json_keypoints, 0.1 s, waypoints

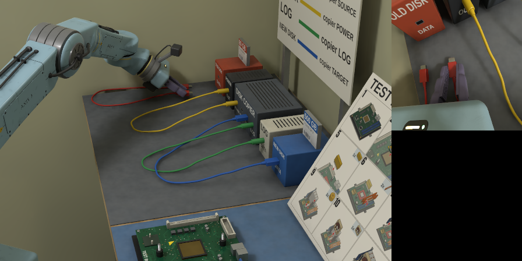R 816 -132 26, 29 -72 -63, -93 -38 1, 15. Camera -570 -725 723, 82 33 -47, 36 -93 -1
{"arm": {"points": [780.9, -46.4, 102.0, 831.7, -125.9, 25.9, 799.8, -139.0, 26.0]}}

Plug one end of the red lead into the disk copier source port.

{"arm": {"points": [760.7, -74.6, 148.5, 804.2, -156.3, 71.5, 785.5, -164.0, 71.7]}}
